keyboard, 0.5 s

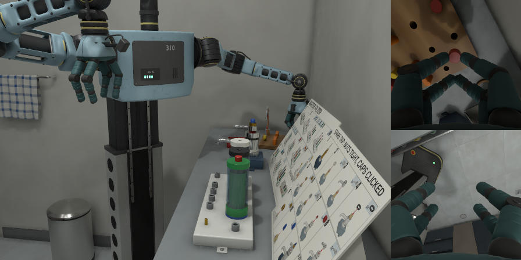R -225 114 791, -1 100 0, -46 0 -89, 56, tips 19 -36 131, 19 36 131, -19 36 131, -19 -36 131. L 458 375 1499, 0 100 0, 66 0 -75, 13, tips 18 13 131, 19 -16 131, -19 -7 128, -19 5 128. Base. Camera 464, 0 24 97, 100 0 0

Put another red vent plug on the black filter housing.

L> a57 r67 s82 e1 x13
